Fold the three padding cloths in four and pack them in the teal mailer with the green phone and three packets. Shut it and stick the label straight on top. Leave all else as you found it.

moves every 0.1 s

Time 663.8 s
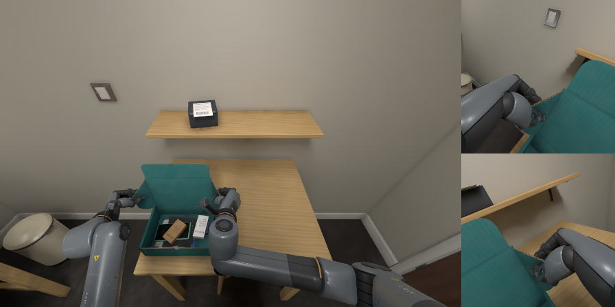C542 R488638341448558562577501564000t517537623i524554625m506552624r487553620e576617268 L417637340549558565580499440000t517461623i524444625m506446624r487449621e445626211 E500542

R489500497500512500500e470510496 L511502499500489500500e527498499
Re480507495 L508502500500494500500
R496500500500502500500
hold
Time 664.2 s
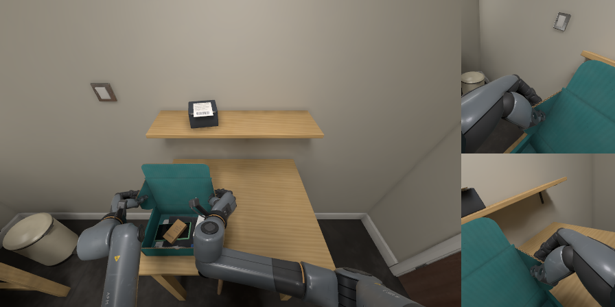C542 R486638340456558568584500554000t518537623i524554625m506552624r487553621e568620266 L419637339542558570586499449000t517461623i524443626m506446624r487449620e453626211 E500542

hold
Rt501505499i499494498m500499500 Lt500495498i500506498m500501499
Rt500502500i500498500 Lt500498500i500502500m500501500
Rt500499500i500501500m500501500 Lt500501500i500499500m500499500r500499500
Rt500499500i500501500m500501500r500502500 Lt500501500i500499500m500499500r500498500
Rt500498499i500502499m500502499r500503500 Lt500502500i500499500m500498500r500497500
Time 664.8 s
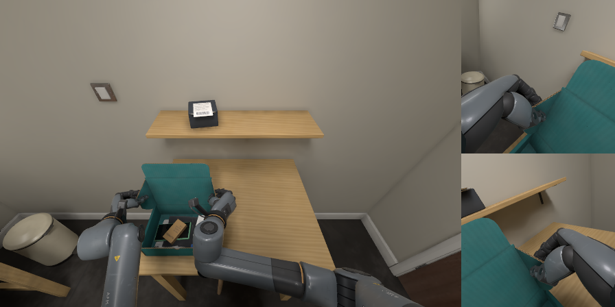C542 R486637340456558568584500554002t518536623i524556626m506553625r487553621e568620266 L419637339542558570586499449002t517461624i525441626m506445624r487449620e452626211 E500542

Rt500497500m500502500r500503500 Lt500503500i500498500m500498500r500497500
R498501500i500502499m500503499r500503500 Lt500504500i500497499m500496500r500496500
Rt500499500
Rt500502500i500501500 Lm500497500
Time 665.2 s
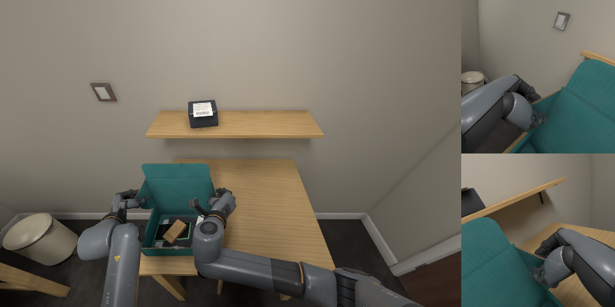C542 R486638340456558568584500554009t517533623i525560625m506557624r487557621e568620266 L420637339542558569586499449010t517465624i525437626m506440624r487444620e452626211 E500542

hold
R499500500t500499500i500503499m500504500r500504500 Lt500502500i500498499m500497499r500495500
R498499497499499500500t500497500i500504499m500506500r500505500 L502500497499501500500t500503500i500499499m500497500r499494500e495499496
R496498493498498500500 L503499494498502500500t500504500i500499499m500496500r499493500e489498491
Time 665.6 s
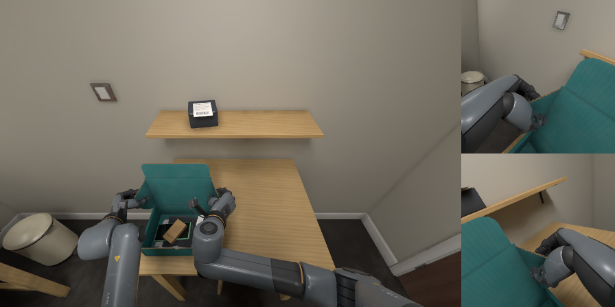C542 R485638340456559568584501554010t517534623i525562625m506560624r486559621e568620266 L420638339542559569586499448014t517467623i525435625m506437624r486441620e451626210 E500542

R495499492t499496500i500503499m500506500r500504500 L504498493t500504500i500500499m500497500r500495500e487498490
R495499493499498500500t499495501i500503499m500505500r500504500 L505498494500502500500t500504500i500500499m500496500r500496500e489498491
R494500495i500502499m500505500r500504500 L505499495t500503500i500501499m500497500e490498491
R494500496500498500500t500495500i500502499m500505500r500505500 L506500496500502500500t500504500i500500499m500496500r500496500e490497492
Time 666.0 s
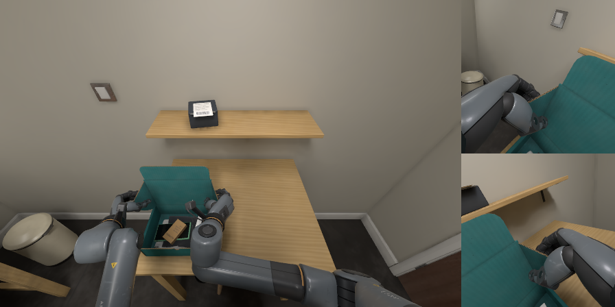C542 R484637337454560565583502556023t517529623i526569624m506568624r486565621e568621265 L421637336544560567584498446024t517471624i526430625m506432624r486434620e447625206 E500542

R494500496r500503500 L507500497500502500500m500498500e490497493
R493500496500498501500t500495500i500501500m500504500r500504500 L507499497500502500500t500505500i500501499m500498500r500496500e490497493
R493500495500497501500i500498500 L507499496500503500500i500503499e490497493
R492499495t500496500i500498500r500504500 L508499496t500505500i500503499m500498500r500496500e491497493
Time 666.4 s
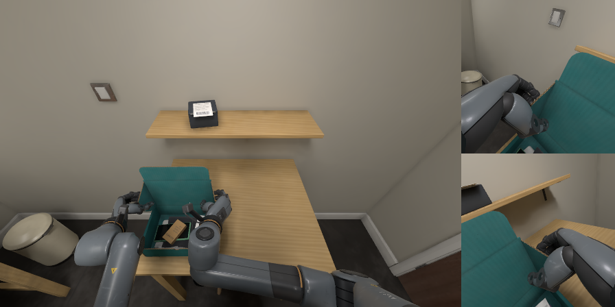C542 R481638335452560564581502559035t517524624i526576624m506574624r485571621e567621265 L424638334546560565583498444033t517476623i526425624m506429624r485430621e443623203 E500542

R492499496500498500500t500497500m500499500 L508499497501502500500e490497493
R492500497500498500500t500496500i500498500m500501500r500504500 L508499498501502500500t500504500i500503500m500497500r500496500e490497494
R492500497500497500500i500497500 L508499498500503500500e490497495
R492500497t500496500i500498500m500503500r500504500 L508499498t500504500i500504500m500496500r500496500e490497495
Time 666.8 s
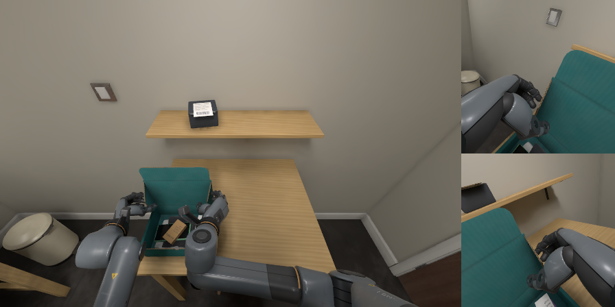C542 R478638334451560563580502560041t516520624i526579625m506575624r485575621e566621265 L427638333547560564582498442041t517480623i526421625m506426624r485426621e439622200 E500542

R492500497500497500500i500496499 L509500498501503500500e490497495
R492499498i499493499 L509500498i499507499e491497496
Ri499491499 Le494498498
Ri499491499
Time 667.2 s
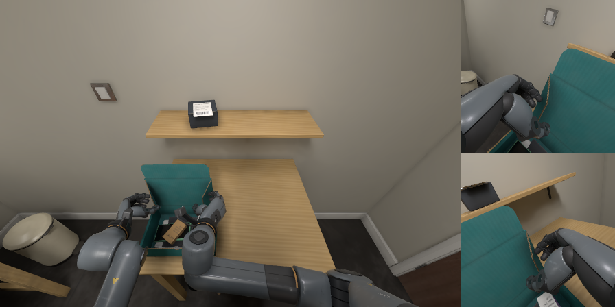C542 R476637333449560562578502562044t516517623i527579624m506577624r485577621e564621266 L429637332549560564580498441043t517483623i526423624m506423624r485423621e436621199 E500542

Ri499492499
Ri499493500 Li500504500
Rt500499500i500495500m500501500 Lm500499500
R500500498501498500500t500497500i500499500m500503500r500502500 L500500499500502500500t500503500i500501500m500497500r500497500
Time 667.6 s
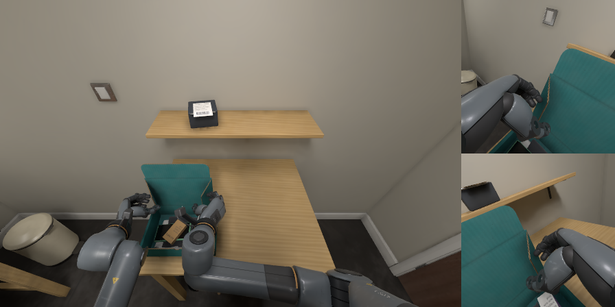C542 R476637333449560562578502562042t516517623i526575624m506577624r485577621e564621266 L429637332549560564580498440043t517483623i526424624m506423624r485423621e436621198 E500542

R501500496t500499500i500498500m500501500r500500501 L498500497t500501500i500502500m500499500r500500501
R504501494500497500500t500495500i500504500m500504500r500505500 L495500494500503500500t500505500i500496500m500496500r500495500
R508500493500496500500t501500500i500501500m500500501r500500499 L493500492500504500500t500500501i500499500m500501500r500501500
R510500493500495500500t500495500i501506500m500505500r500505500 L491500492500505500500t500505500i501493500m500495500r500495500
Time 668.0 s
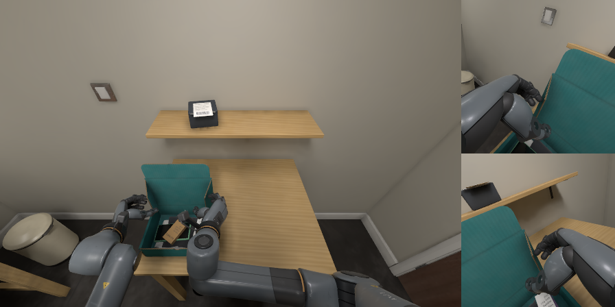C542 R478637330446559560576502565049t517514623i526578625m506580625r484580621e569621265 L427638330552560562578498437050t517487624i526421625m506420625r484420621e431619196 E500542

R510500494500495500500t500495500i501506500m500504500r500505500 L489499494500505499500t500505500i501493500m500495500r500495500
R508500496i501507500 L492499496i501493500
R504500498500499500500m500502500r500502500 L496500498500501500500
Ri500502500 Li500498500
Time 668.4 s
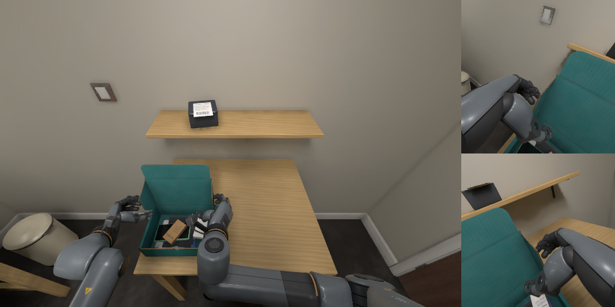C542 R481637329444559558572502569059t516509623i527586625m506584625r484585621e574620263 L424637328555559559575498433060t517491624i527413625m506415624r484415621e424615194 E500542

hold
Li500501500
Ri500499500
R499500500500499500500 L500499500500501500500i500502500
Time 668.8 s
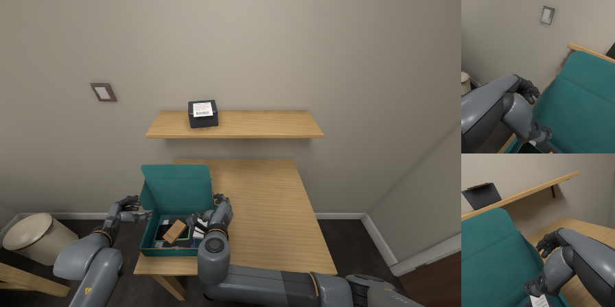C542 R481637329444559557572502569060t516509623i527587625m506585625r484585621e574620263 L424638328555559559574498433061t517492624i527413625m506415624r484415621e424615194 E500542

R499499500500498500500i500498500 L501498500500502500500i500502500
R499498500500497500500 L501498500500503500500i500503500
R499498500499496500500i500498500e506496505 L501499500499504500500
R499499500499494500500i500497500 L501499500499506501500i500503500
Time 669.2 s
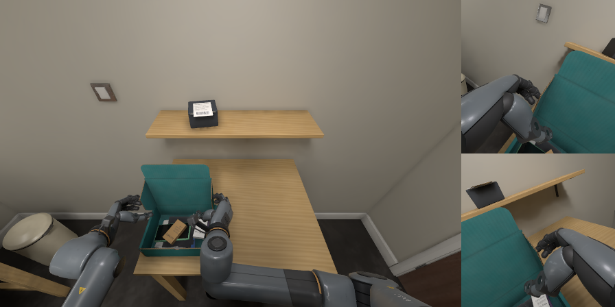C542 R480637328441560554569503573060t516509623i527586625m506585625r484585621e576619264 L425637328558560556571497429061t517492624i527414625m506415624r484415621e419614194 E500542

R499501499500492499500 L501499499500508501500i500503500
R500501497500490499500 L500500497500509501500i500503500
R501501495499489499500 L499501496499510500500i500503500
R502502494499489499500i500498500 L497502495499512501500
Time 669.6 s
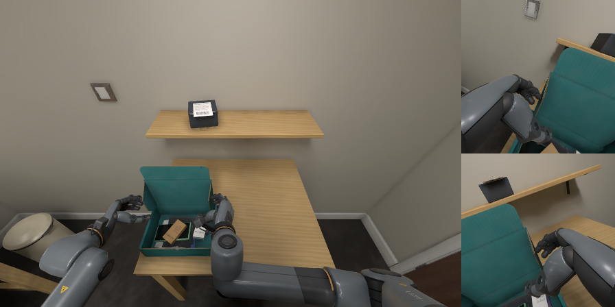C542 R480637327434561544557502582060t516509623i527585625m506585625r484585621e582617265 L425637326565561546560497420060t517492624i527415625m506415624r484415621e407607194 E500542

R503503493499488499500e522488502 L496503493499513501500
R504504492499487499500e524485503 L495503492499513501500
R505505492499487499500i500497501 L495504492499513501500
R505505492499487499500 L496505492499513501500
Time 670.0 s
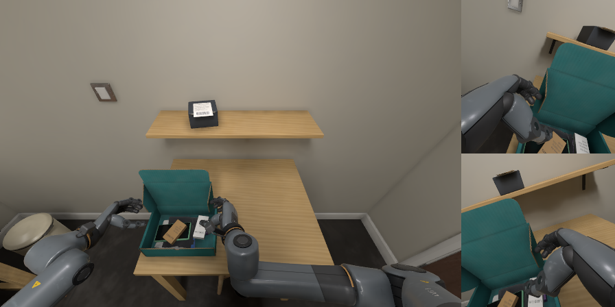C542 R482639323428563530541503591059t516509623i527584625m506585625r484585621e591611266 L423640322571562532543497410060t517492624i527416625m506415624r484415621e389590198 E500542

R505506492499487499500 L496506492499512502500
R505507491499488498500i500498500 L496506492499512502500
R505508491499489498500 L497507491499512501500
R504507493500490499500 L497507492499510502500
